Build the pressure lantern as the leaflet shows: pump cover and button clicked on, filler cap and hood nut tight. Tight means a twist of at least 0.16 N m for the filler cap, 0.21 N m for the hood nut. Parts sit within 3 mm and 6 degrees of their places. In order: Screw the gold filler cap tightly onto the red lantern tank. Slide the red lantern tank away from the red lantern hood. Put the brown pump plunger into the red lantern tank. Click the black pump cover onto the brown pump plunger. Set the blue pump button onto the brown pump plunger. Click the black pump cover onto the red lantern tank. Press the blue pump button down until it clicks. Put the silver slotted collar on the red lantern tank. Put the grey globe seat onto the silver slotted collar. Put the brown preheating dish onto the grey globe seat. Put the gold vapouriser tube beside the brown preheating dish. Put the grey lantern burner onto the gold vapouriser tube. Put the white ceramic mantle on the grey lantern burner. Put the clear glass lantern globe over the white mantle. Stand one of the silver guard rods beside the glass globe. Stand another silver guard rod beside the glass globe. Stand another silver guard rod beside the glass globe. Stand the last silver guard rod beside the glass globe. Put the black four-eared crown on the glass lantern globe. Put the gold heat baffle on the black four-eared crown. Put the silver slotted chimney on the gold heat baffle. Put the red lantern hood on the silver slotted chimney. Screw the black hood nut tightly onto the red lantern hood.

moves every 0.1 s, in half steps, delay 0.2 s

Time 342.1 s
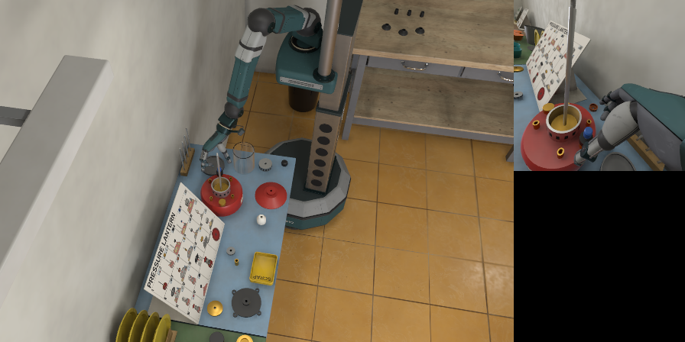C555 R455903542511590457407494463087t515489624i520605624m504579623e501781609

hold
R501500502t500505501i500492501m500496499
R497504508500502500500t500511501i500491501m500489500
R493508517t500508501i500492501
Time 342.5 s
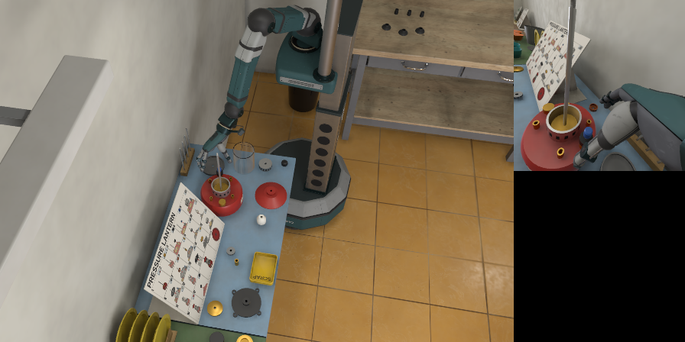C555 R455903542511590457407494463096t515488623i521606624m504606625e501781609

R487520533499506503500t500506500i500495500
R483534546499508503500t500503501m500499500
R476552556499508503500t500508501i500494501m500498500
R475564562499510503500t500501500i501500500m500499500
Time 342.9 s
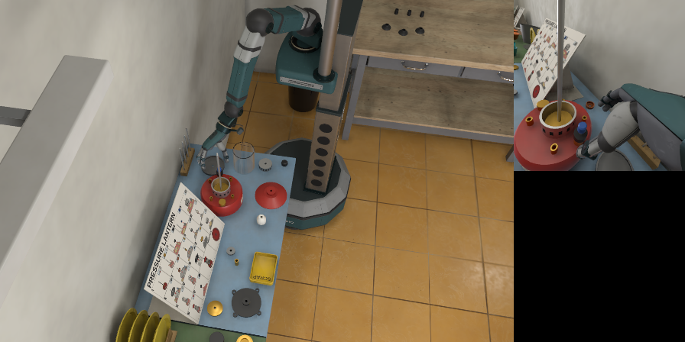C555 R454906546510590457406494466082t515498624i521595625m504595625e500782610

R479572566496512502500i500501500
R488574566494514501500
R500566558493514499500
R510556547494512496500
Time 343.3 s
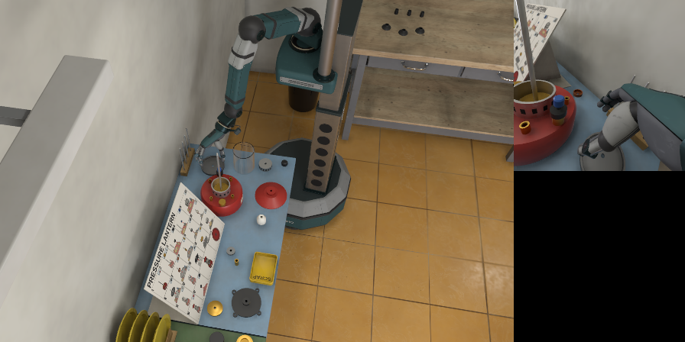C555 R449919559505589455404492473078t515501625i521594626m504594625e493790611

R511538532494508496500
R511524522496506497500
R504510512
R500504504
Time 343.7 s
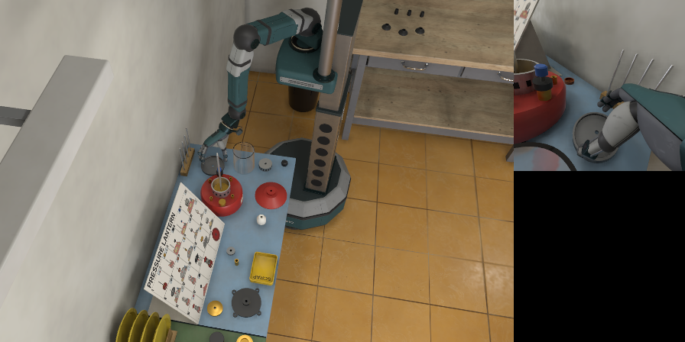C555 R451929567503587451402493481079t515500625i521594625m504594625e488800611

hold
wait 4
Ri500502500m500507500
Ri501507499
Ri501507499m500508500
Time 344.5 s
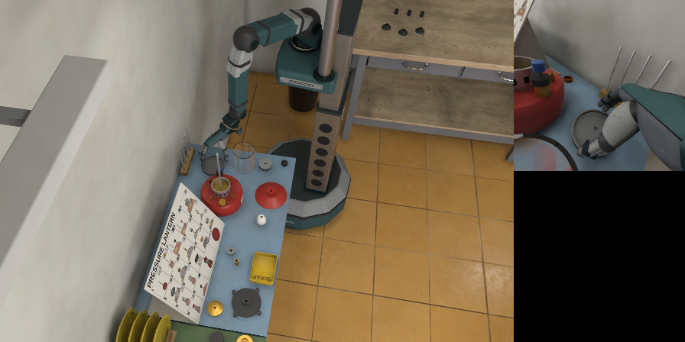C555 R451930568503587450402493482080t515500625i521594625m504594625e487801611

Ri501507498m500508499
Ri500507498m500508499
Ri500507498m500508499
Rm500508499
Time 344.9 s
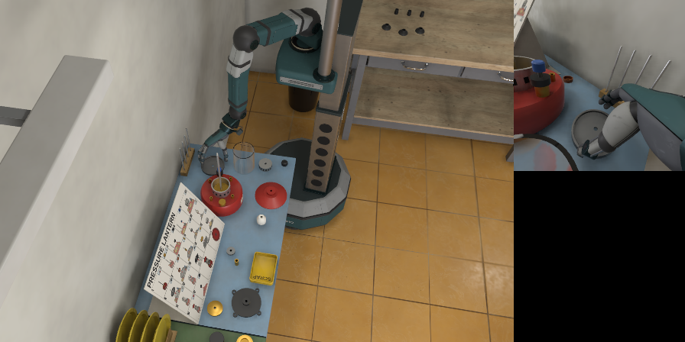C555 R451930568503587450402493482089t515500625i522602624m504605625e487801611

Ri500504499m500508498
Ri500504499m500508498
Ri500504499m500507498
Ri500504498m500507497
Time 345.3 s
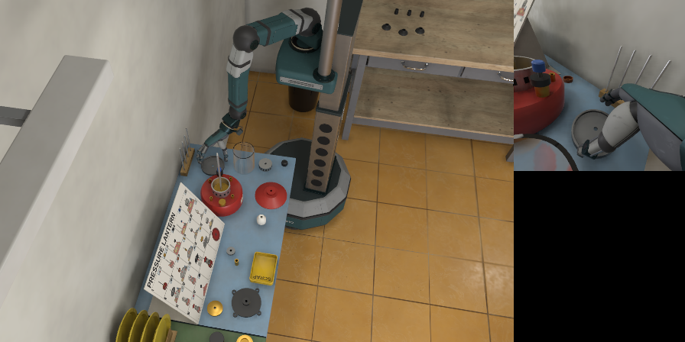C555 R451930568503587450402493482096t515500625i522610622m504615624e487801611

Ri500505498m500507498
Rm500507498
R501508502m500506499
R501520502m500505498
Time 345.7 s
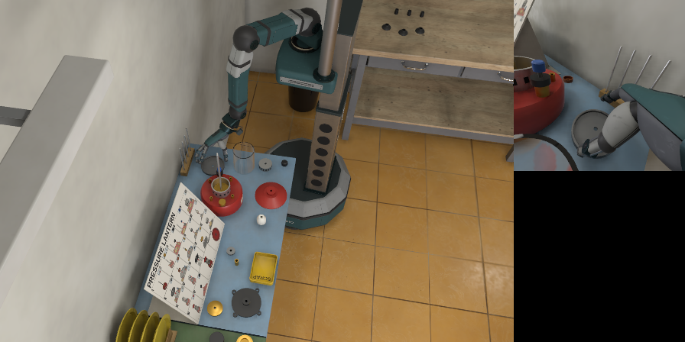C555 R451930568503587450402493482096t515500625i522613621m504624621e487801611

R501530502m500505498
R500532500
R500526500
R500516500
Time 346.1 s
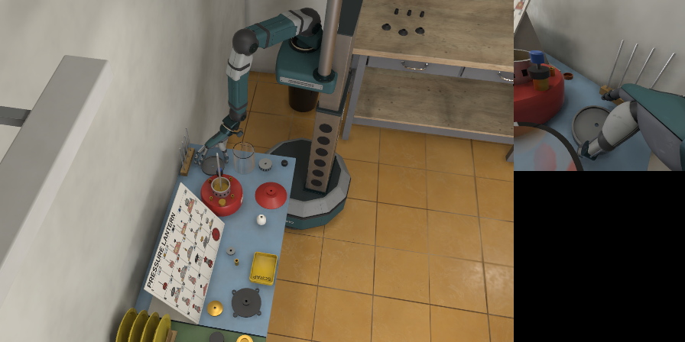C555 R451934568503587451402493482096t515499624i522615620m504630619e486804610

R501508502
hold
hold
hold
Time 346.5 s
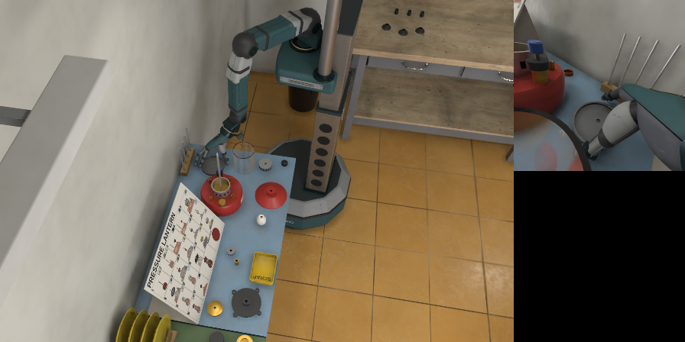C555 R451937568503587450402493482096t516500624i522615620m504631618e486808610

Rm500491504
Rm500487506
Rm500486506
Rm500486505
Rm500486504
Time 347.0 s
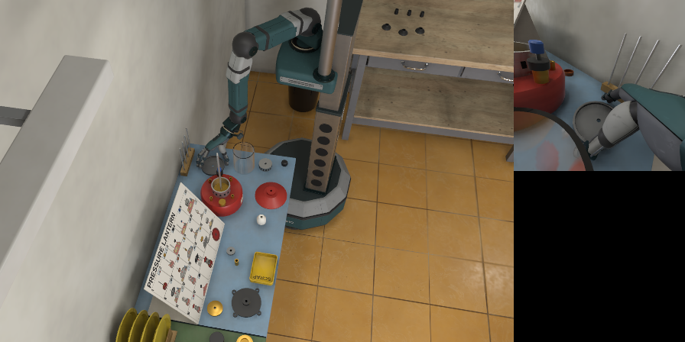C555 R452937567504587451402494482096t516500625i522615620m504622623e486807610

Rt499499500m500486503
Rm500486503
Rm500486502
Rm500486502
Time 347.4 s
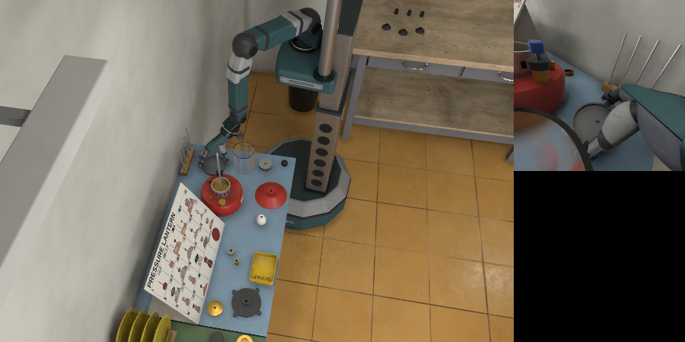C555 R451937567503587450402493482096t517498624i522615620m504610626e486808610

Rm500486502
Rm500486502
Rm499486502
R501502502t499507501m499487501
R503494501
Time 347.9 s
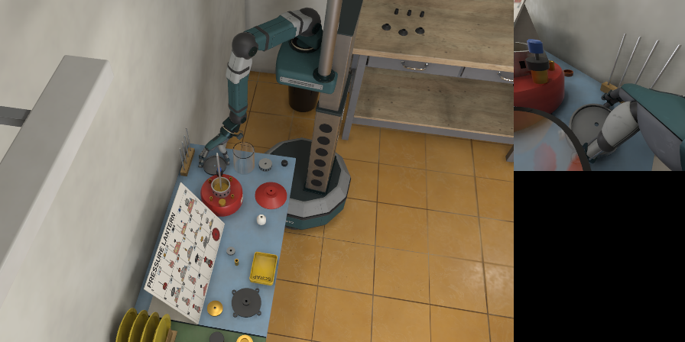C555 R451937568503587450402493482096t516493624i522615620m504605627e486808610

R503484501
R502474499
R500472500
R500480500
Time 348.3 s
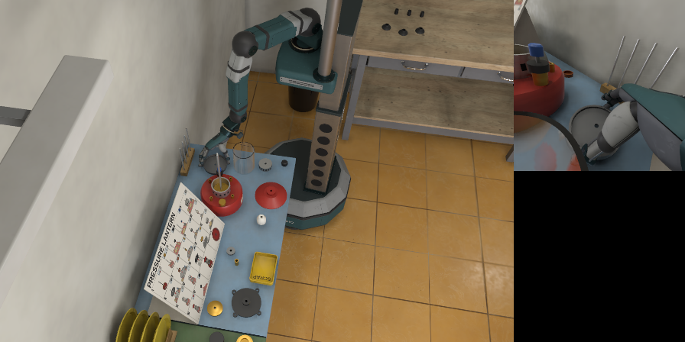C555 R451935568503587450402493482096t516492623i522615620m503603628e486807610

hold
hold
hold
hold
hold
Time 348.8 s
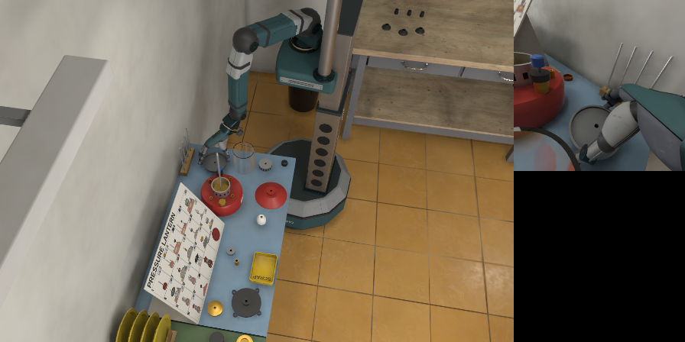C555 R451932568503587450402493482096t516491623i522615620m503603628e487803611

hold
R500486500
R500470500
R500446500
R500428500
R499406498
R501394497
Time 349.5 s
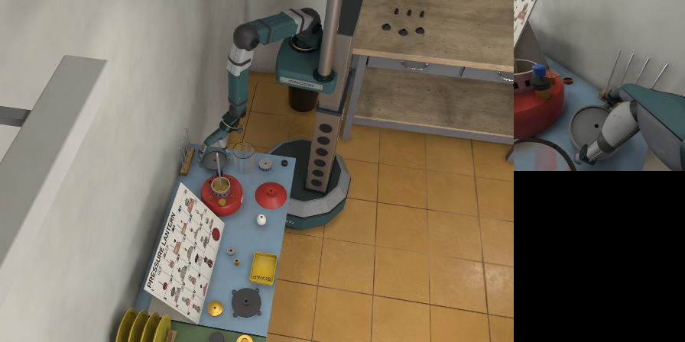C555 R451926568503587450402493482096t516491623i522615620m503603628e488797612

R500388496
R498386492
R497386490500498500500
R497388486
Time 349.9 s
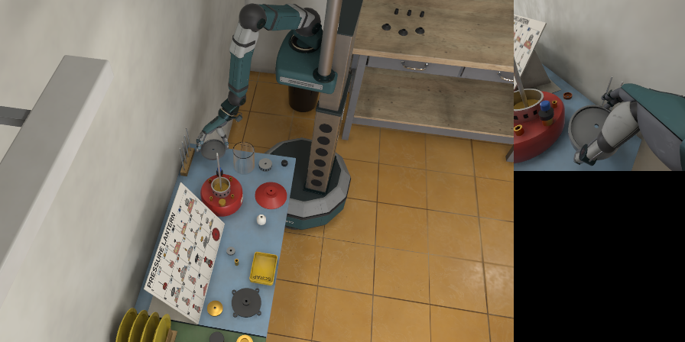C555 R451906567503587450402493482096t516491623i522615620m503603628e494779617

R497390481500498500500
R495392471500496500500
R493400454500494500500
R494408438500492500500
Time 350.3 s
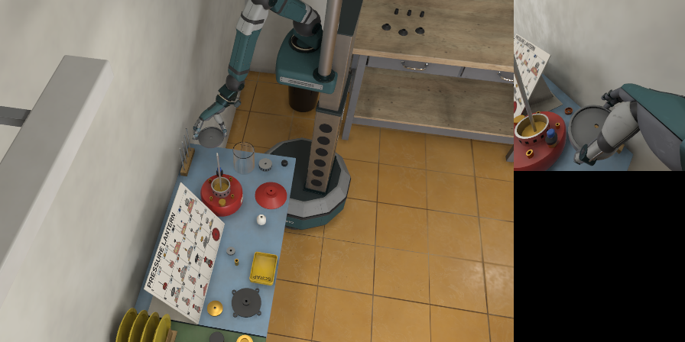C555 R450883565503587450402493481096t516491623i522615620m503603628e505762626

R502410432500490500500
R511414432500490500500
R517432431500488500500
R520456432500488500500
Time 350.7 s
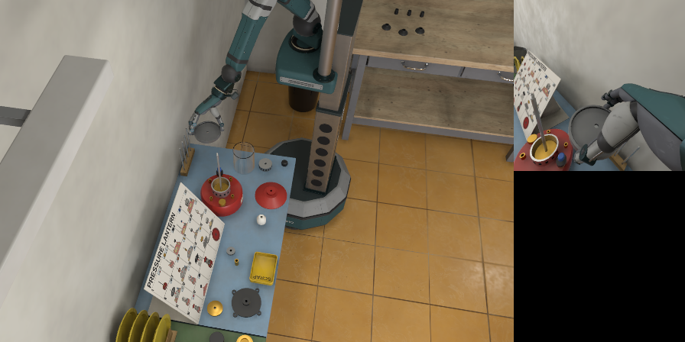C555 R449864554506587451403493476096t516491623i522615620m503603628e514755631

R517480445500490500500
R515496462
R509500482
hold
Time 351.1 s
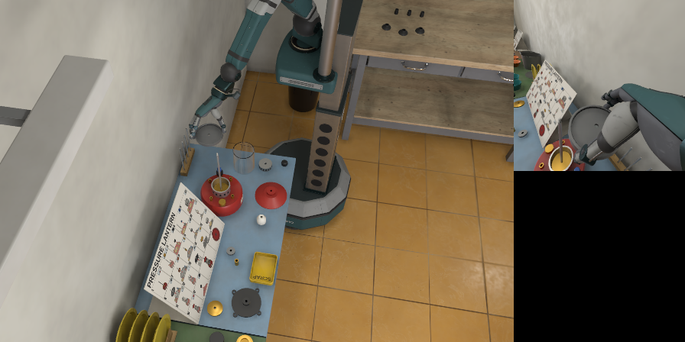C555 R453854541510587452405493468096t516491623i522615620m503603628e517754629

R502500499498500501500
hold
hold
hold
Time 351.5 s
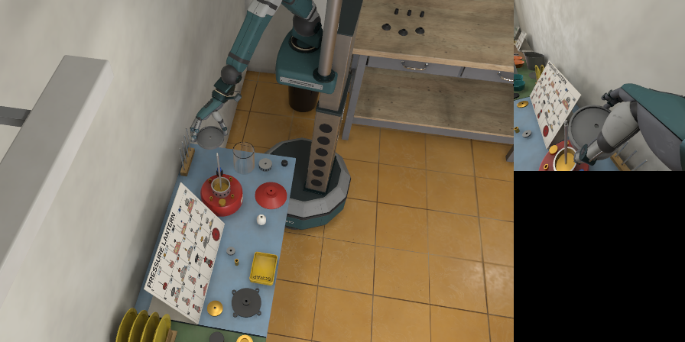C555 R454854539510587451406493467096t516491623i522615620m503603628e517754628

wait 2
R503500492500498500500
R509500482500496500500
R515502468500494500500
R519502457500492500500
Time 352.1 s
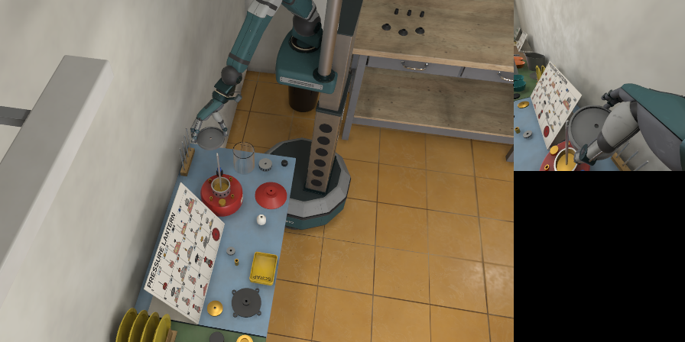C555 R454854537510587451406493467096t516491623i522615620m503603628e517755628

R523504451500492500500
R524504453500492500500
R519504462500494500500
R514502473500496500500
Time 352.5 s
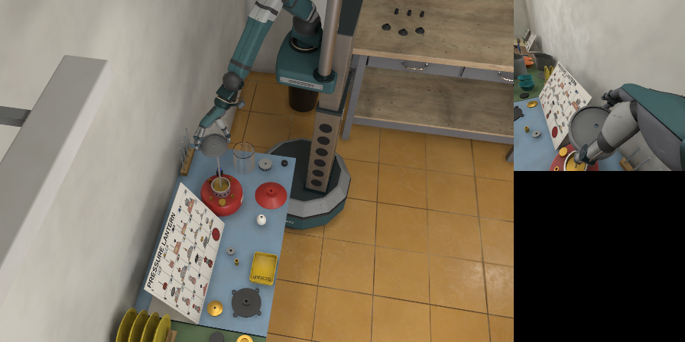C555 R458855529513587452408493462096t516491623i522615620m503603628e517757624

R507504488
R504510496
R502514499
R500518500
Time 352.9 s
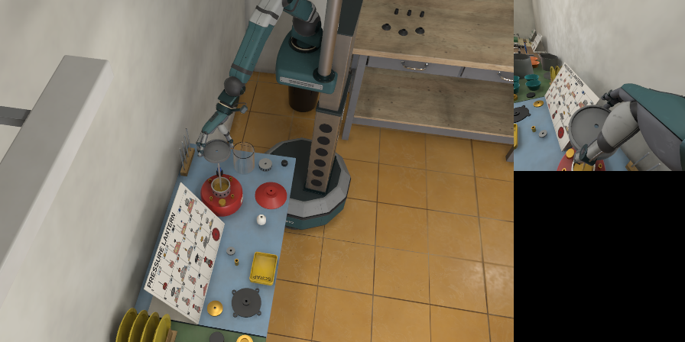C555 R460856524514587452409493459096t516491623i522615620m503603628e517759621

R501526502
R501540502
R501558502500500500500
R500572500
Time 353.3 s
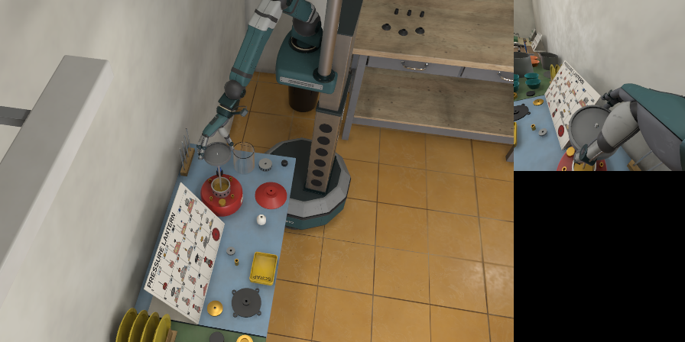C555 R461860524515587452409493459096t516491623i522615620m503603628e516761619

R500580500
R500580500
R501580502
R501580502
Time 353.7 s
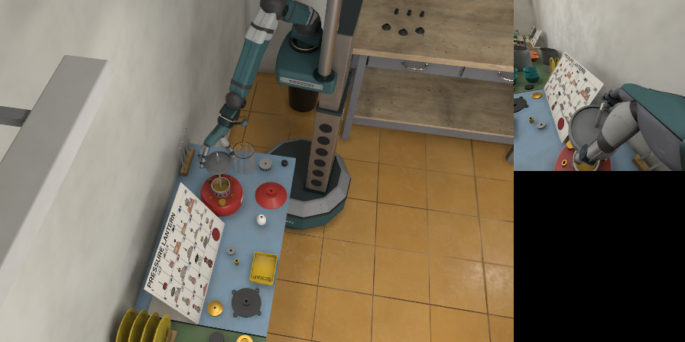C555 R461875524515587452409493459096t516491623i522615620m503603628e512767613

R499582503
R499580503
R499580503
R500574500
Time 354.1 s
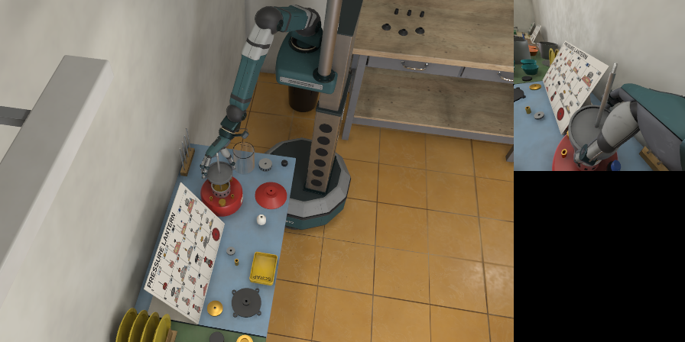C555 R461892524515587453409493459096t516492623i522615620m503603628e508777607

R500560500
R501540502
R499526503
R499516503
